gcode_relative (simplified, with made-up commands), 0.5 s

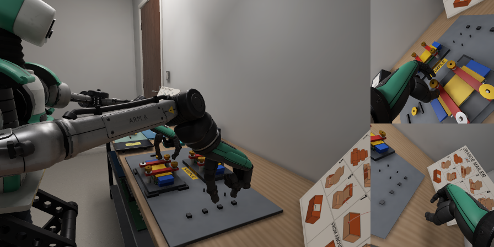R 464 -361 146, 2 0 -100, 100 1 2, 17, tips 15 24 124, 15 69 126, 6 44 74, -10 40 66, -21 39 60. L 480 51 80, -1 -3 -100, -96 27 1, 36, tips 15 -22 124, 24 -72 125, 6 -72 125, -10 -41 66, -21 -39 60. Base. Camera 213 -714 400, 40 89 -23, 91 -41 1

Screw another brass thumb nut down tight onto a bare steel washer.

T1 G91 G1 X0.0 Y0.0 Z0.0 A0.0 B0.0 C0.0 S17.2
T2 G91 G1 X-0.2 Y-0.1 Z1.0 A-0.2 B-0.1 C55.7 S35.7
